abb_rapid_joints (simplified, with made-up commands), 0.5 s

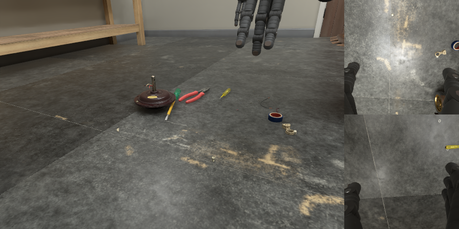R joints 26 0 89 0 -115 -90, 579 -237 300, 0 0 -100, 0 100 0, 126, tips 0 -75 145, 23 74 147, 0 74 147, -23 74 147. L joints -28 84 117 72 -67 119, 368 469 304, 0 0 -100, 0 -100 0, 126, tips 0 75 145, 23 -103 129, 0 -74 147, -23 -102 130. Torso joints 211. Camera 289 977 374, 47 -77 -43, -86 -50 -6
T_ROB_R: MoveAbsJ [26.2,0.0,89.1,0.0,-115.2,-90.0], v10, fine, tool0;
T_ROB_R: g_MoveTo 126.1;
T_ROB_R: Set_thumb [0.0,-75.3,145.1];
T_ROB_R: Set_index [23.0,73.6,146.8];
T_ROB_R: Set_middle [0.0,73.6,146.8];
T_ROB_R: Set_ring [-23.0,73.6,146.8];
T_ROB_L: MoveAbsJ [-28.2,84.3,116.7,71.7,-67.5,118.9], v10, fine, tool0;
T_ROB_L: g_MoveTo 126.1;
T_ROB_L: Set_thumb [0.0,75.5,145.0];
T_ROB_L: Set_index [23.0,-102.8,129.0];
T_ROB_L: Set_middle [0.0,-73.8,146.6];
T_ROB_L: Set_ring [-23.0,-101.6,130.1];
Set_torso [211.4];

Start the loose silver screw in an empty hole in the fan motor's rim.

T_ROB_R: MoveAbsJ [27.7,0.0,86.6,0.0,-114.2,-90.0], v30, fine, tool0;
T_ROB_L: MoveAbsJ [-14.0,64.9,112.6,61.0,-89.3,87.7], v200, fine, tool0;
T_ROB_L: g_MoveTo 92.9;
T_ROB_L: Set_thumb [0.0,57.9,145.5];
T_ROB_L: Set_index [23.0,-102.1,129.2];
T_ROB_L: Set_middle [0.0,-51.2,146.9];
T_ROB_L: Set_ring [-23.0,-103.1,129.2];
